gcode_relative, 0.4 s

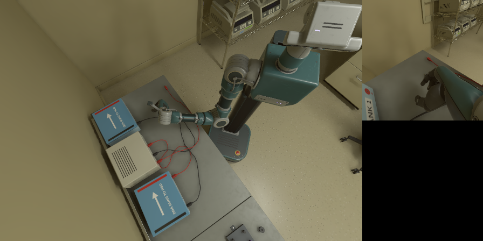R 174 -582 81, 4 -66 -75, -99 9 -13, 17, tips 16 25 124, 15 69 125, 6 43 74, -10 40 66, -21 39 60. Base. Camera 584 -217 1077, -35 -16 -92, -31 95 -5

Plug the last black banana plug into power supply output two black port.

G91 G1 X-23.9 Y13.8 Z1.4 A-2.7 B5.2 C-14.2 S16.9
